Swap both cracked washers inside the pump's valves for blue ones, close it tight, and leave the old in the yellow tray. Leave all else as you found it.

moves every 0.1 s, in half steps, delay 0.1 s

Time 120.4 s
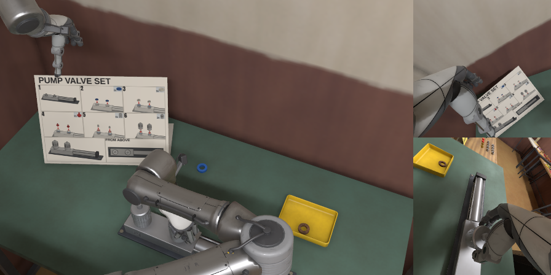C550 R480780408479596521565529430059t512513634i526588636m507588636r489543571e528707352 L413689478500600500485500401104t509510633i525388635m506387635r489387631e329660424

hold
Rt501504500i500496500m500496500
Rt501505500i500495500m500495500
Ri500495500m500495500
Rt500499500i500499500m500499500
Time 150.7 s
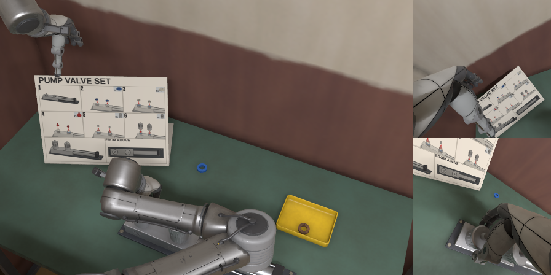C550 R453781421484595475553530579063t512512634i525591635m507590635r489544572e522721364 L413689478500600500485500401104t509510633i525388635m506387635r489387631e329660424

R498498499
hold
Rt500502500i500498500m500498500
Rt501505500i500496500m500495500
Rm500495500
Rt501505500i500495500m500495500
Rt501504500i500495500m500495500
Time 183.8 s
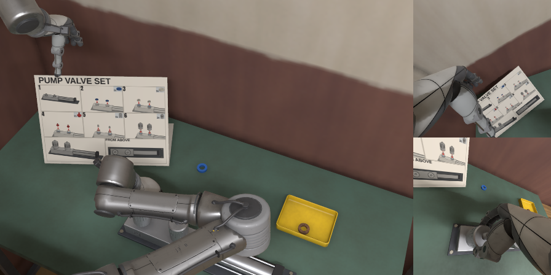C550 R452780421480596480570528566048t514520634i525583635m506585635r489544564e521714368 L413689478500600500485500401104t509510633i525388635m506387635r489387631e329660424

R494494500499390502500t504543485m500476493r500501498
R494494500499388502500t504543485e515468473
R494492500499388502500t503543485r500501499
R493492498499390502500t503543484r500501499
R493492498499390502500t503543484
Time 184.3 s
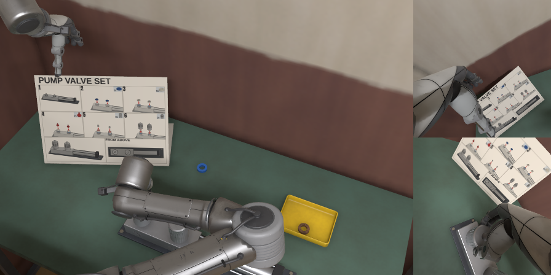C550 R452780421508596472476529593048t514520634i525583635m506585635r489545561e525707360 L413689478500600500485500401104t509510633i525388635m506387635r489387631e329660424

R495492497496390501500t503543484
R495490497498390499500t503543484
R495490497498390499500t503543484
R495490497498390499500t503543484
R494490495498390499500t503543485e473492550
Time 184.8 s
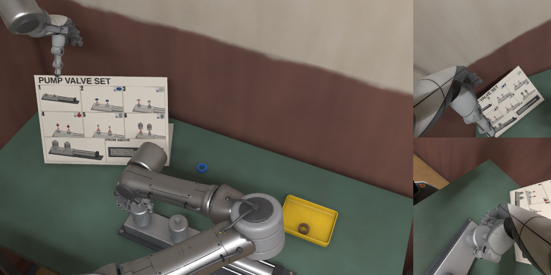C550 R452780420528596493408528525048t514520634i526584635m507585635r489546560e524702362 L413689478500600500485500401104t509510633i525388635m506387635r489387631e328660424

R496490495499388496500t503543485i498476494e470494553
R496488495501388496500t503543485
R497488497501388496500t502543484
R499492496499416496500t502542485m499475492
R499496498497460497500t502542485
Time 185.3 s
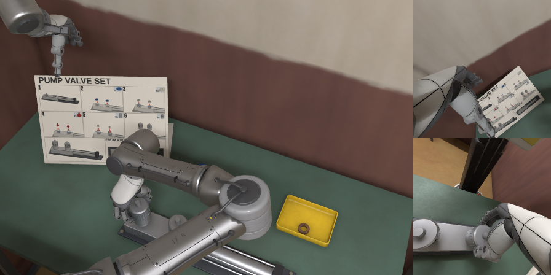C550 R452779421519596522433529432047t514521634i527583635m507585636r489546560e518701373 L413689478500600500485500401104t509510633i525388635m506387635r489387631e328660424

Rt502542485
Rt502542485
Rt502542485
R498492499498500501500t502542485
R499482498495500504500t502542485
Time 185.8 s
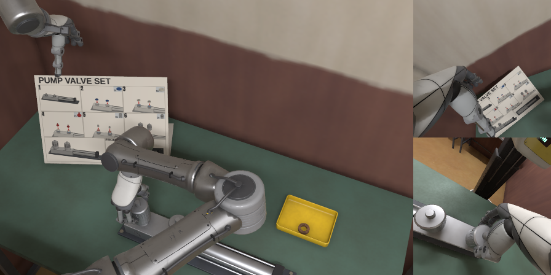C550 R452779421516596523446529421047t514521634i527583635m506585636r489546560e517702375 L413689478500600500485500401104t509510633i525388635m506387635r489387631e329660424

R499466498495500504500t502542485
R498452499497500503500t502542485
R496440499498502501500t502542485e496470501
R496430499500504500500t502542485e496462499
R485436505500510500500t501542485e493468504
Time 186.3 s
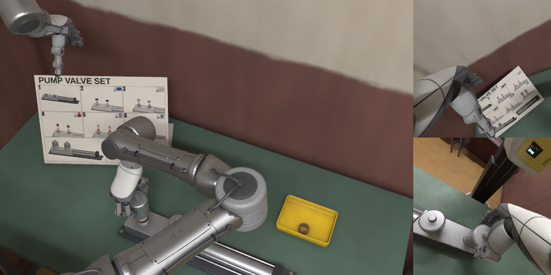C550 R452769421514597520445524420046t514521634i527583635m506585636r489546560e517697374 L413689478500600500485500401104t509510633i525388635m506387635r489387631e328660424

R470456513500514500500t501542485
R455488524499522498500t501542485m501475492
R439518533499532498500t501542485
R431544535500540500500t501542485
R429566536501548502500t501542485
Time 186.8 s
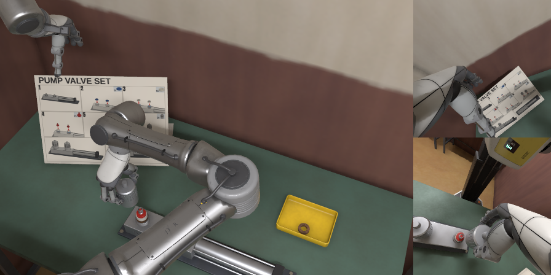C550 R443762426518597517431525432046t514521634i527583635m507585636r489546560e512694380 L413689478500600500485500401104t509510633i525388635m506387635r489387631e329660424

R435578534502550501500t501542485e466546541
R436582531502550501500t501542485e467550537
R447580524502544501500t501542485e471552529 Le505506503
R463574515502534501500t501542485e478552519
R479562508502522501500t501542485e486544510
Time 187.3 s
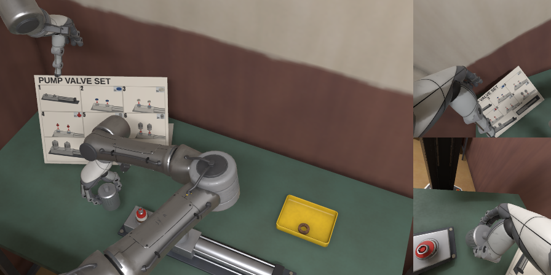C550 R427783435524597507409525468046t514521634i527583635m508585636r489546560e503706391 L413689478500600500485500401104t509510633i525388635m506387635r489387631e329660424

R490544501504512501500t501542485e493532504
R498528499t501542485e498520501
R499516496502500501500t501542485e498512501
R499508496t501542485
R498502499t501542485
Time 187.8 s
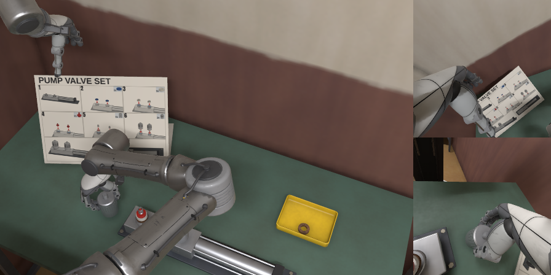C550 R424795436524597505405525479046t514521634i527583635m508585636r489546560e502713392 L413689478500600500485500401104t509510633i525388635m506387635r489387631e329660424

Rt501542485
Rt502542485
Rt502542485
Rt502542485
Rt502542485
Rt502542485
Rt502542485
Rt500522495i498488498m499487497
R499498498500502500500t500501500i500499500m500499500
Rt500499500i500501500m500501500
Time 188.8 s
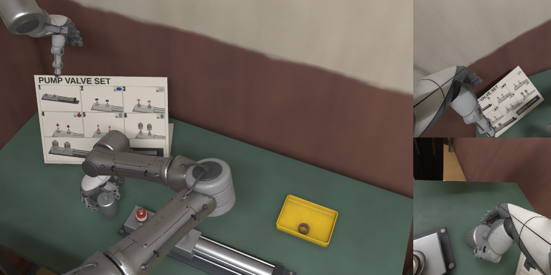C550 R424795437524597505405525479047t514521634i527583635m507585636r489546560e502713392 L413689478500600500485500401104t509510633i525388635m506387635r489387631e329660424

R498498499500500500500
Rt500501500i500501500m500501500
Rt500500499i500501500
Rt499497500i500505500m500505500r500500501
Rt499493500i499506500r500498505
R497490497i498504500m500503499r500499506
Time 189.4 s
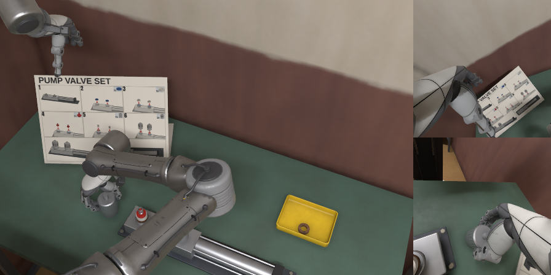C550 R424795437524597505405524479054t513517633i528586635m507588636r489546560e502713392 L413689478500600500485500401104t509510633i525388635m506387635r489387631e329660424

R499478496t500498500i498500500m500500499r500499506
R499458498t500501500i499498500m499498499r500499506
R498440499m499497500r500499505
R503430495500506500500
R514430490500520500500t500501500
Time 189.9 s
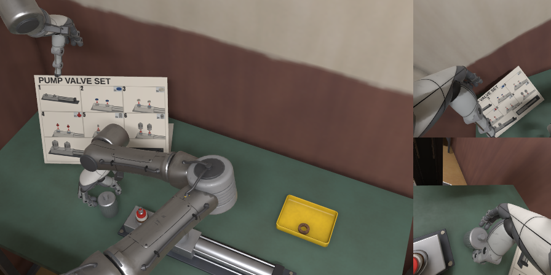C550 R424787437524597506405524479060t512513634i526589635m507590635r489544570e503709392 L413689478500600500485500401104t509510633i525388635m506387635r489387631e329660424

R534440482499536502500e540462459
R557458468498548507500e559466432
R574470460500556513500
R582474453503562518500
R579480456506558519500
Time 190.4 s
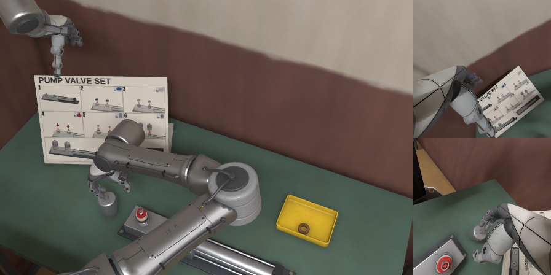C550 R436773430519598497403519515058t513514634i526588635m506588635r489544571e517699375 L413689478500600500485500401104t509510633i525388635m506387635r489387631e329660424

R566490462506546519500
R546510472507534517500
R528536483506526513500
R514554492504518507500
R503562495
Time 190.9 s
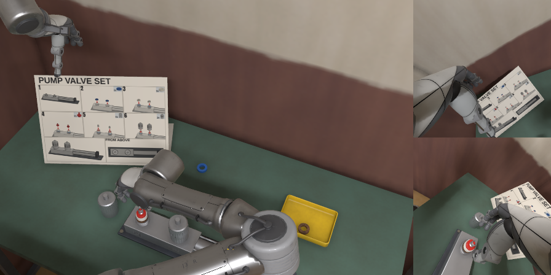C550 R451774421501600499416502554058t513514634i526588635m506588635r489544571e529697348 L413689477500600500485500401104t509510633i525388635m506387635r489387631e328660424

R499556496
R497540497
R497522497500500500500
hold
hold
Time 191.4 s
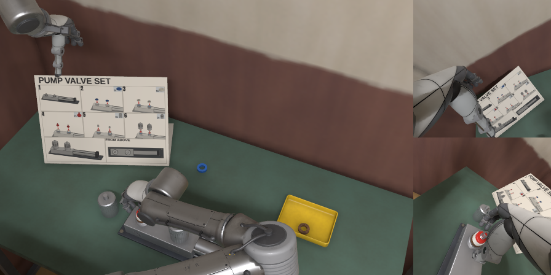C550 R452787421500600500417500556058t513514634i526588635m506588635r489544571e530705348 L413689478500600500485500401104t509510633i525388635m506387635r489387631e329660424

R498500499
hold
hold
hold
R499496498t500503500i500496500m500497500
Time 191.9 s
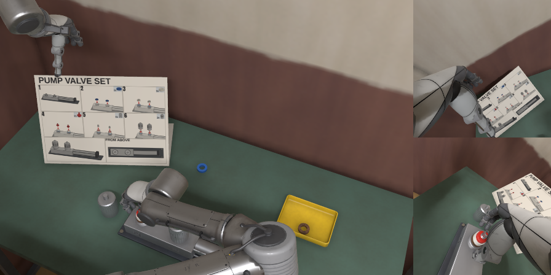C550 R452787421500600500417500556058t513514634i526588635m506588635r489544571e530706348 L413689478500600500485500401104t509510633i525388635m506387635r489387631e329660424

R499494498t501505500i500495500m500495500
Ri500495500
Rt501504500i500495500m500495500
Rt501504500i500495500m500495500
Ri500495500m500495500
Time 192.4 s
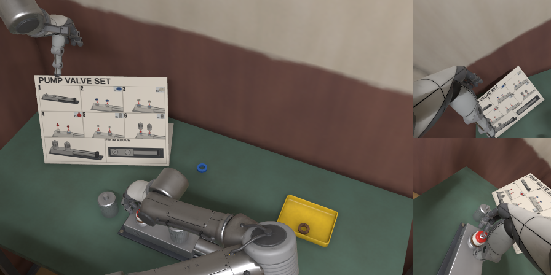C550 R452787421500600500417500556046t513519634i526581635m506582635r489544571e530705348 L413689478500600500485500401104t509510633i525388635m506387635r489387631e329660424

Rt500503500i500495500m500495500
Rt500503500i500495500m500495500
Rt500503500i500495500m500495500
Rt501503500i500495500m501495500
Rt501503500i500495500m501495500
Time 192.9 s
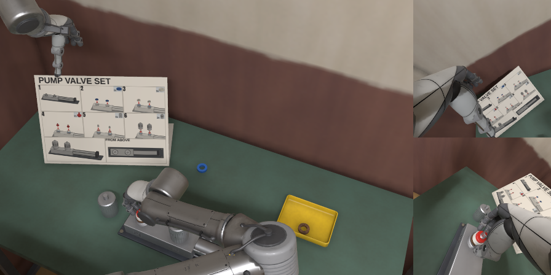C550 R452787421500600500417500556034t514524634i526573635m506574635r489544571e530705348 L413689478500600500485500401104t509510633i525388635m506387635r489387631e329660424

Rt501504500i500495500m500495500
Ri500495500m500495500
Rt501504500i500495500m500498500
Rt500503499i500498499m500498499
Rt501509498i499496498m499496498r500500498
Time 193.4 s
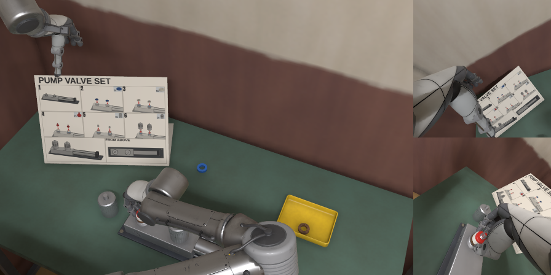C550 R452787421500600500417500556026t515526634i526568636m507569636r489544571e530705348 L413689478500600500485500401104t509510633i525388635m506387635r489387631e329660424

R499492496t501516496i498493497m499492496r500500497
R498482499t501516496r500500497
R498470501t501516496i499492498m500491497r500500497e497476505
R498460507500498500500t501516496r500500497
R497466524t501516496r500500497
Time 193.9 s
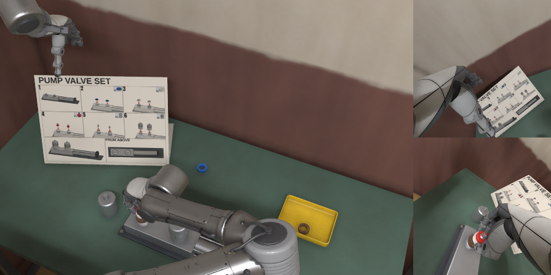C550 R453782421500600500417500556023t515528633i526567635m507568635r489544567e530702347 L413689478500600500485500401104t509510633i525388635m506387635r489387631e329660424

R498484542500496500500t501516496m500492497r500501497
R499506561500494500500t501516496r500501497
R499524575500494500500t501516496r500501497
R500538579502494499500t501516496r500501497
R499544575502492499500t501516496
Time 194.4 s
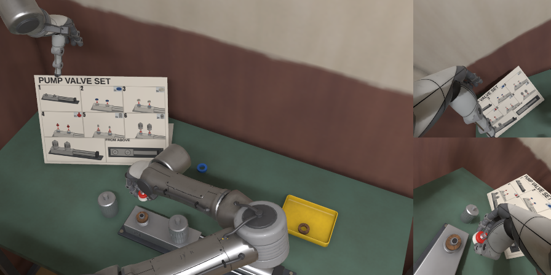C550 R453783437499600499415500552023t515528634i526567635m507568635r489545562e526703358 L413689478500600500485500401104t509510633i525388635m506387635r489387631e329660424

R499548561501494498500t501516496r500501499
R499548546501496498500t501516496
R500550527502496499500t501516496
R499550511502496499500t501516496e483532522
R499544502t501516496e486526517
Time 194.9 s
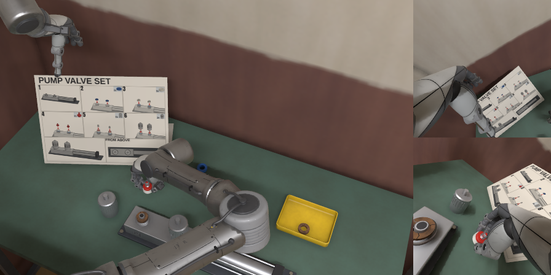C550 R453798450499600499412500547023t515528634i526567635m507568635r489546560e519714371 L413689478500600500485500401104t509510633i525388635m506387635r489387631e329660424

R498538501t500516496e491522511
R499526498t500516496
R498512499t500516496
Rt500516496
Rt500516496
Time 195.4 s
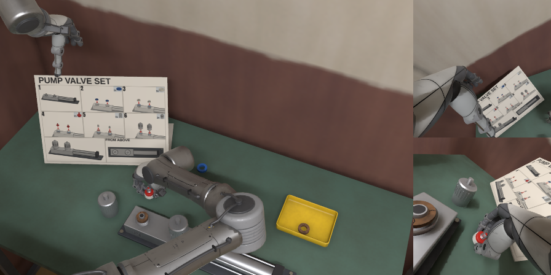C550 R453805451500600500412500547023t515528634i526567635m507568635r489546560e518718373 L413689478500600500485500401104t509510633i525388635m506387635r489387631e329660424

Rt500516496
Rt500516496
Rt500513497i499494498m500494497
Rt500505499i500498499m500498499
Rt500499500i500501500m500501500
hold
Rt500499500i500501500
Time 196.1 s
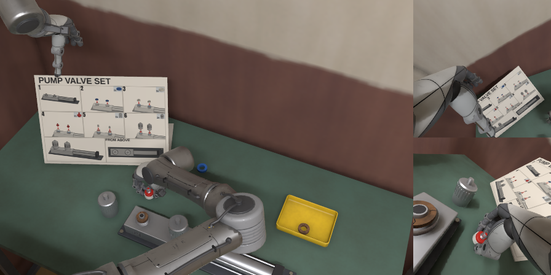C550 R453805451500600500412500547026t515526634i526568635m507570635r489546560e518718373 L413689478500600500485500401104t509510633i525388635m506387635r489387631e329660424

Ri500501500m500501500
Rt500498500i500503500m500503500
Rt499494500i500508500m500509500r500499503
Rt498490500i500512500m500513500r500499506
R497486497t498490500i500513500m500512500r500499506
R497470497t499494500m500508500r500499506
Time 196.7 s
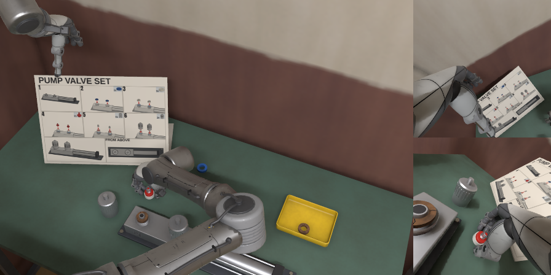C550 R453805451500600500412500547040t514520634i526577635m507578635r489545563e518718373 L413689478500600500485500401104t509510633i525388635m506387635r489387631e329660424

R498450499t500499500r500499505
R499434496t500502500i499501500m500501500r500499504
R497428484500502500500
R497430468500504500500
R496440443500506500500
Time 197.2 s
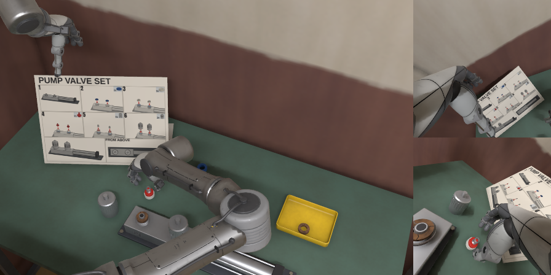C550 R453792450500600500412500547052t513516634i525585635m507586635r489544571e520711369 L413689478500600500485500401104t509510633i525388635m506387635r489387631e329660424

R495454420500508500500e528458446
R496466409498508501500
R494474410498508501500
R494490424498506501500
R496504443498504501500
